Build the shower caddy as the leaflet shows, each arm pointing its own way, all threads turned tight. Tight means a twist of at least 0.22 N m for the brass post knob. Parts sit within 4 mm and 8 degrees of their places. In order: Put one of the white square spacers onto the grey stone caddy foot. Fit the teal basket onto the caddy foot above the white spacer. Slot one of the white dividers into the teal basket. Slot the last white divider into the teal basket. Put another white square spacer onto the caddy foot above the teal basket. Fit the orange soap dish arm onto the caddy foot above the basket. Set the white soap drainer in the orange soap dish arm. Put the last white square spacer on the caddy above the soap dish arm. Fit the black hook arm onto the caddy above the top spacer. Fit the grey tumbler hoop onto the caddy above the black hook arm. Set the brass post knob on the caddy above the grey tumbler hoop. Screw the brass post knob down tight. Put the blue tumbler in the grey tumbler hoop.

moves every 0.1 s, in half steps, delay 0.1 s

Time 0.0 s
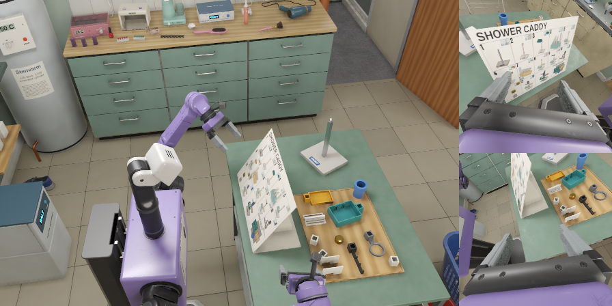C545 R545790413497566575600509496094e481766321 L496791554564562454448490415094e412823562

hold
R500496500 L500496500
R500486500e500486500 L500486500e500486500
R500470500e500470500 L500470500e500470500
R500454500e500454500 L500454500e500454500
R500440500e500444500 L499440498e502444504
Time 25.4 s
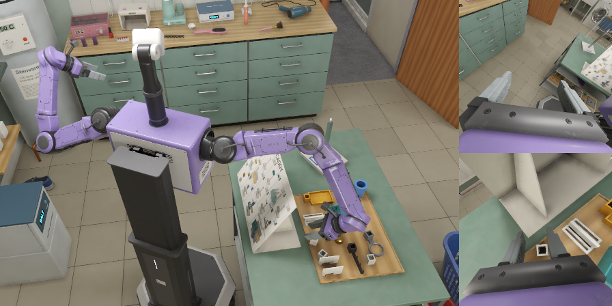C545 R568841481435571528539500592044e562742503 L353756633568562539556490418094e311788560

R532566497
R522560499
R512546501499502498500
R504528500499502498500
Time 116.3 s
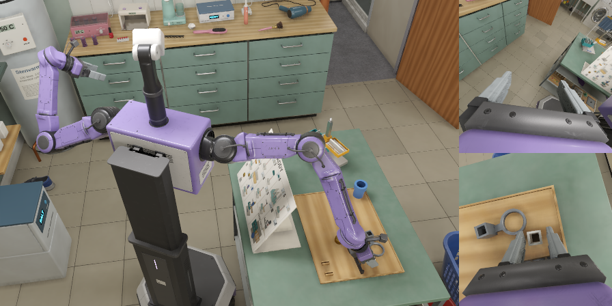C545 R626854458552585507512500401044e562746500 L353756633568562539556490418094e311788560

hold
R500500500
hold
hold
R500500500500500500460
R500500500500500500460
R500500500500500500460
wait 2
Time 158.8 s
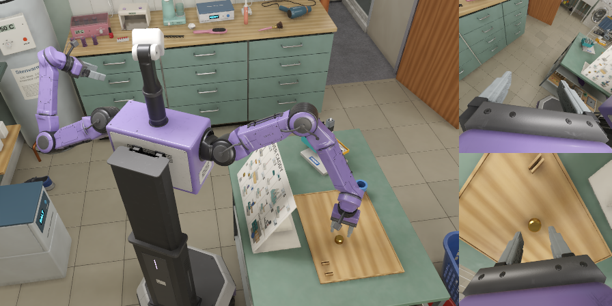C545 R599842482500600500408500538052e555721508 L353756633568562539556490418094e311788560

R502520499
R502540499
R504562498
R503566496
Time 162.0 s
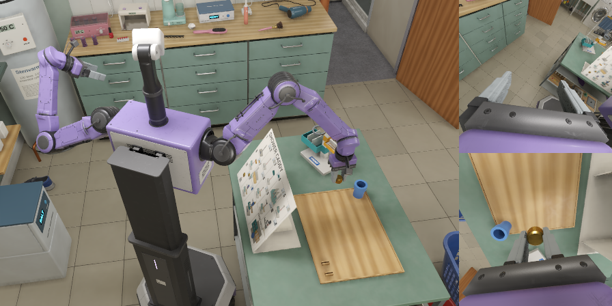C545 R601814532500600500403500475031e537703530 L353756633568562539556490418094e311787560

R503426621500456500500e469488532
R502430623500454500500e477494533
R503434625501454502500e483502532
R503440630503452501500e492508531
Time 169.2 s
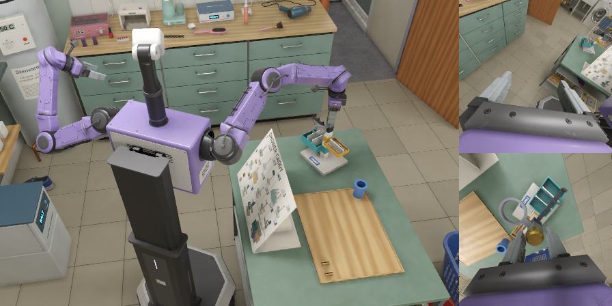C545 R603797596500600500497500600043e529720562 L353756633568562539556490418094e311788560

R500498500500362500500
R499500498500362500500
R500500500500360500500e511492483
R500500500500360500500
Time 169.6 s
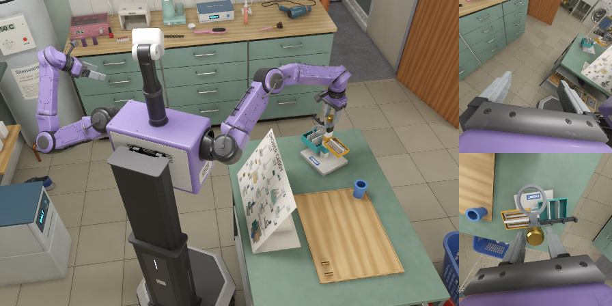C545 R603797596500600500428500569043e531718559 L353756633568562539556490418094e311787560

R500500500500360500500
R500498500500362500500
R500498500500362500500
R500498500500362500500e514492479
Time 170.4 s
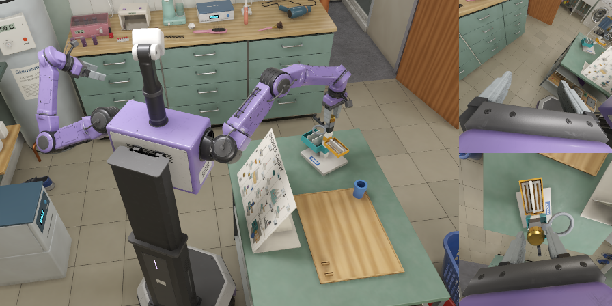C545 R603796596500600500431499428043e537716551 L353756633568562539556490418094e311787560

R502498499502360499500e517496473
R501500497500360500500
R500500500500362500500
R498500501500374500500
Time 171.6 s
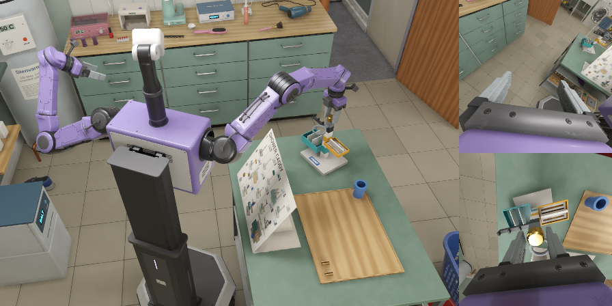C545 R603796596500600499548499412031e542716544 L353756633568562539556490418094e311788560

hold
R500500500500514500493
R500500500500552500504
R500500500500594500500
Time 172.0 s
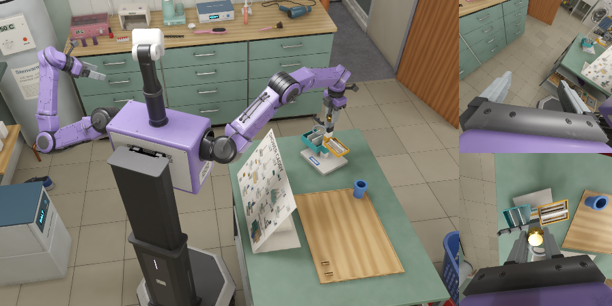C545 R603796596500600499541499409031e541716545 L353756633568562539556490418094e311788560

R500500500500624500500
R500500500500636500500e475500534
R500500500500640500500
R500500500500640500500
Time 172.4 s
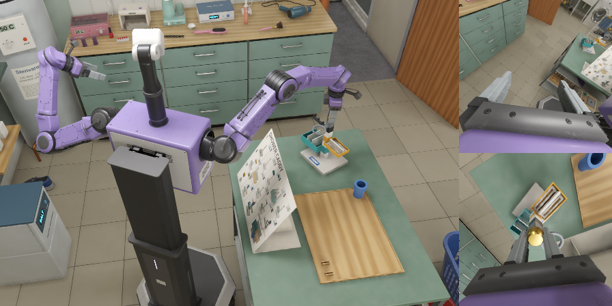C545 R603796596500600500471499404031e538716549 L353756633568562539556490418094e311788560

R501500502500640500500
R501500502500640500500
R501500502500640500500
R501500502499640498500e477506530
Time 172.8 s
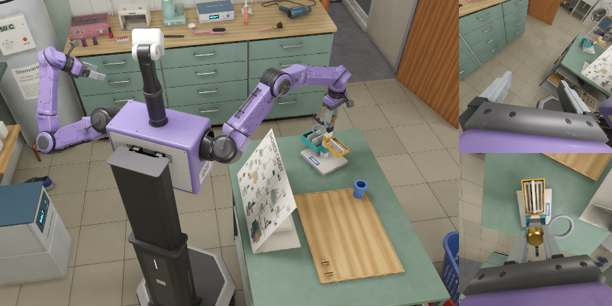C545 R603796596499600500411499454031e535716553 L353756633568562539556490418094e311788560

R501500502499640498500
R501500502499640498500
R501500502500640500500
R501500502500640500500e484512525
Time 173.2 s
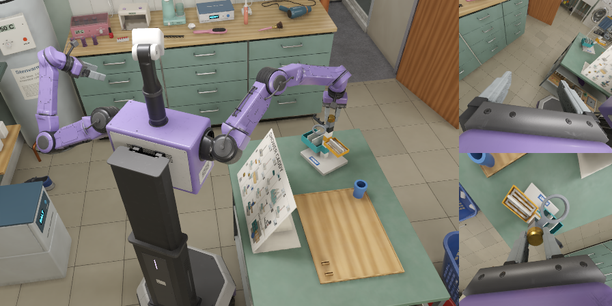C545 R603796596500600500405500530031e532717557 L353756633568562539556490418094e311787560

R501500502500640500500
R501500502500640500500
R501500502500640500500
R501500502500642500500
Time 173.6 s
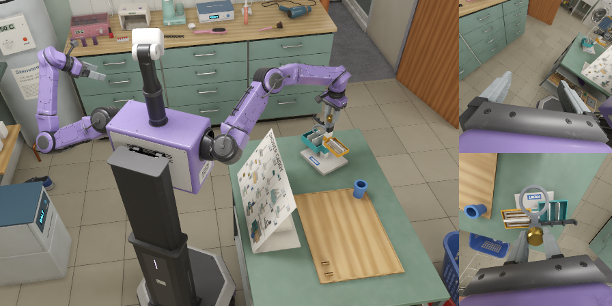C545 R602797596500600500455500589031e530719561 L353756633568562539556490418094e311787560

R503500501500642500500e489514517
R503500501500640500500
R503500501500640500500
R503500501500640500500
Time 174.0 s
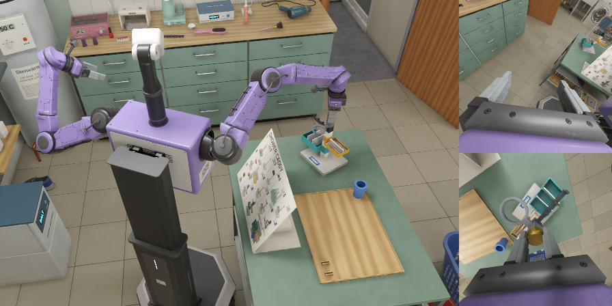C545 R602797596500600500532500595031e528721563 L353756633568562539556490418094e311788560

R503500501500640500500e492514515
R503500501500640500500
R503500501500640500500
R503500501498640501500
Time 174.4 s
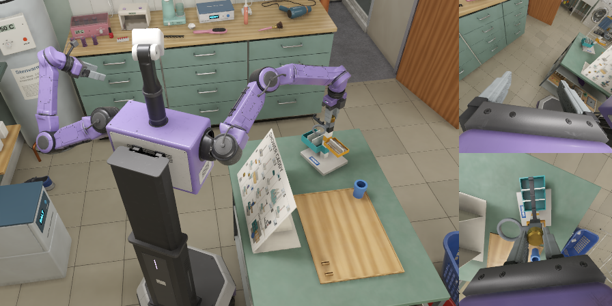C545 R603797596500600500590500544031e526723565 L353756633568562539556490418094e311788560

R502500499498640501500e497514511
R502500499498628501500
R500500500500588500500
R500500500500546500500
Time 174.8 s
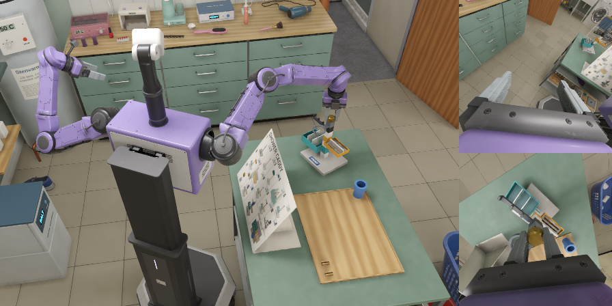C545 R603797596500600500596500474031e526725567 L353756633568562539556490418094e311788560

hold
hold
hold
R500500500500500500512
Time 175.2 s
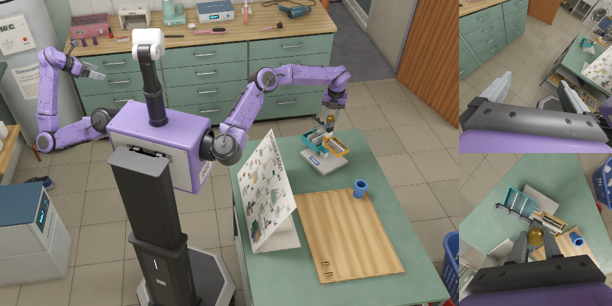C545 R603797596500600500594500467031e526725567 L353756633568562539556490418094e311788560

hold
R500500500500498500500
R502500499500468500500
R502500499500426500500
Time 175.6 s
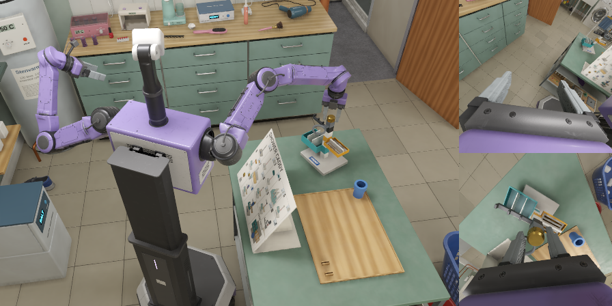C545 R603797596500600500595500470043e526725567 L353756633568562539556490418094e311788560

R500500500500388500500e503494494
R500500500500370500500
R500500500500364500500
R500500500500362500500
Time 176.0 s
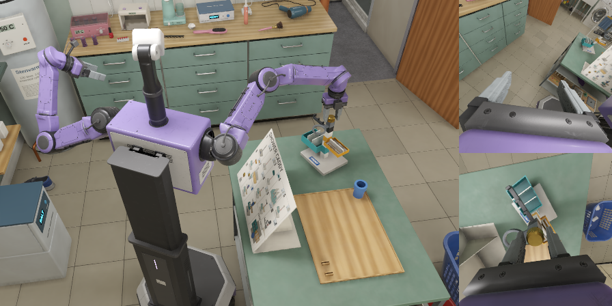C545 R603797596500600500594500535043e527723566 L353756633568562539556490418094e311788560

R500500500500360500500e504490491
R500500500500360500500
R499500498500360500500
R500500500500362500500
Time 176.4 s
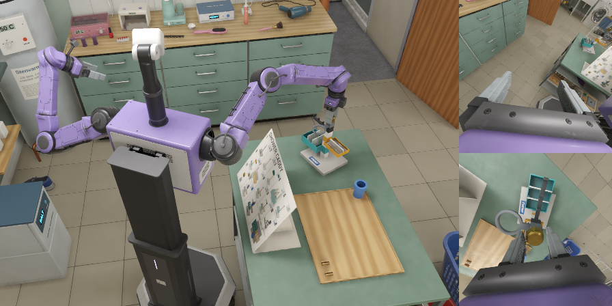C545 R603797596500600500541500591043e528721564 L353756633568562539556490418094e311787560

R500500500500362500500e507492487
R500500500500362500500
R500498500500360500500
R500498500500360500500
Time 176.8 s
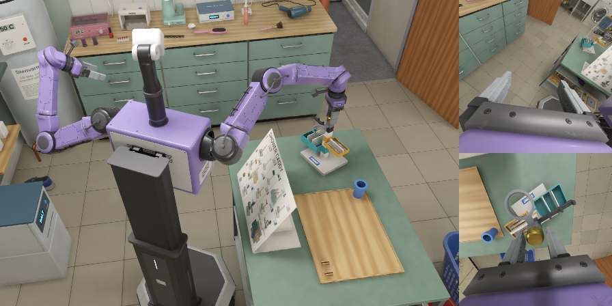C545 R603797596500600500465500593043e529720561 L353756633568562539556490418094e311788560

R500500500500362500500e512490485
R500500500500362500500
R500500500500362500500
R500500500500360500500
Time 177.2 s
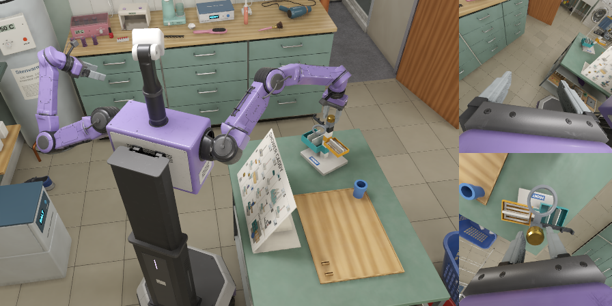C545 R603797596500600500409500541043e532718558 L353756633568562539556490418094e311787560

R500500500500360500500e512492480
R500500500500362500500
R500500500500362500500
R499500498500362500500
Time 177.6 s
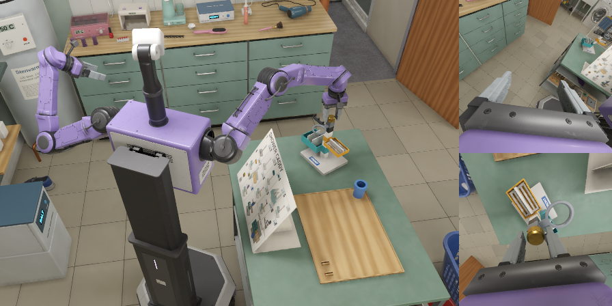C545 R603797596499600500406500465043e534717555 L353756633568562539556490418094e311788560

R500498500500362500500
R499500498500362500500e516494475
R500500500500362500500
R500500500502360499500
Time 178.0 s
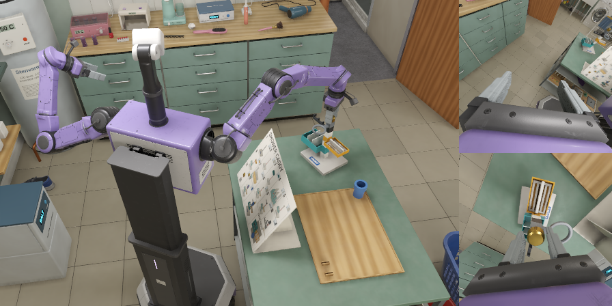C545 R603797596500600500459499409043e537716551 L353756633568562539556490418094e311788560

R500500500500360500500
R500500500500362500500
R500500500500392500500e515500481
R502500499
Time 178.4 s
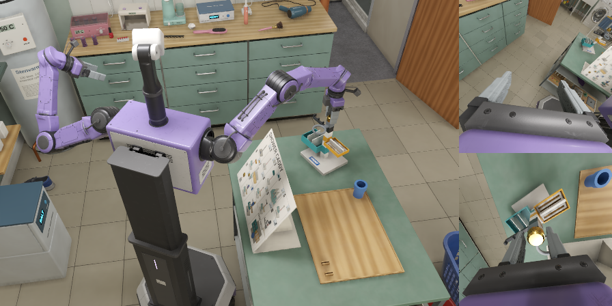C545 R603797596500600499533499406043e541716546 L353756633568562539556490418094e311787560

R500500500500474500500
hold
hold
hold
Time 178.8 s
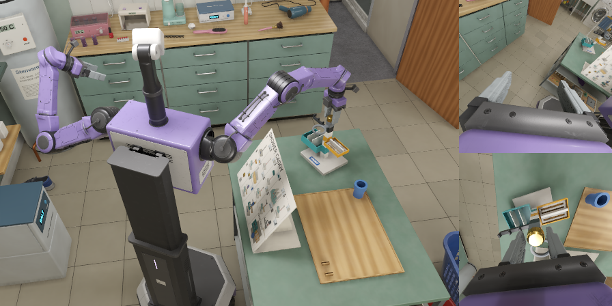C545 R603797596500600499544499410043e541716546 L353756633568562539556490418094e311787560

R502500499500500500481
hold
hold
hold
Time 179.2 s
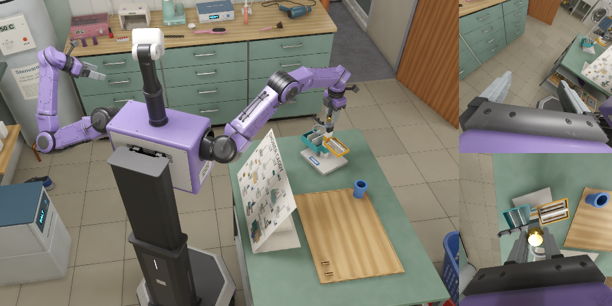C545 R603797596500600499544499410031e541716546 L353756633568562539556490418094e311787560

R500500500502514499500
R500500500502552499500
R500500500502594499504
R500500500500624500500
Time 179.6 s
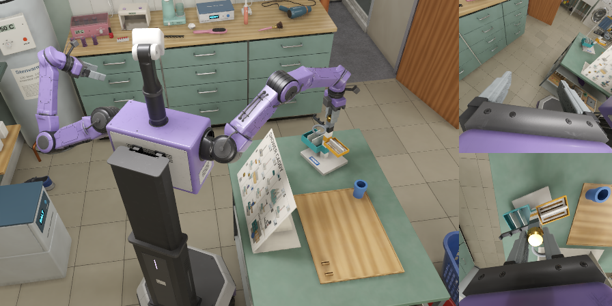C545 R603797596500600500523500403031e540715547 L353756633568562539556490418094e311787560

R500500500500636500500
R500500500500640500500
R501500502500640500500e476506531
R501500502500640500500
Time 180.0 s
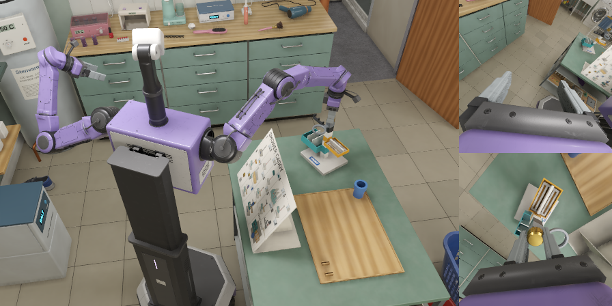C545 R603797596500600500448500415031e537716551 L353756633568562539556490418094e311787560

R501500502500638500500
R501500502500638500500
R501500502500638500500
R501500502500640500500e481510528
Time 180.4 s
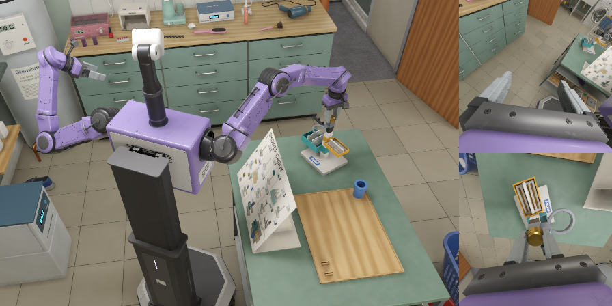C545 R603797596500600501403500476031e534717555 L353756633568562539556490418094e311788560

R501500502500640500500
R501500502498640501500
R501500502498640501500
R501500502498640501500
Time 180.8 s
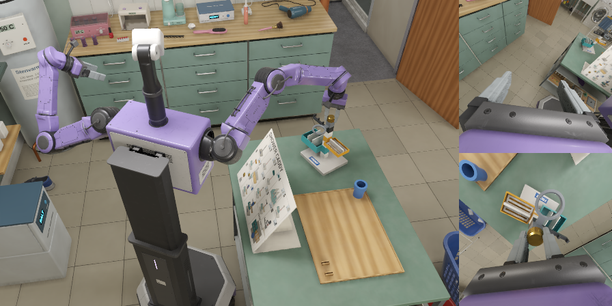C545 R602797596500600500415500552031e531718559 L353756633568562539556490418094e311788560

R501500502500640500500e486512521
R501500502500640500500
R503500501500638500500
R503500501500638500500
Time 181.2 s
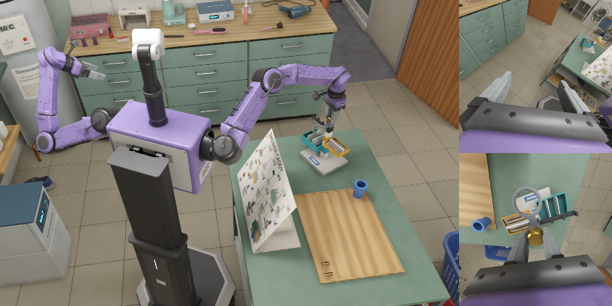C545 R602797596500600500477500597031e529720562 L353756633568562539556490418094e311788560

R503500501500638500500e491514516
R503500501500640500500
R503500501500640500500
R503500501500640500500
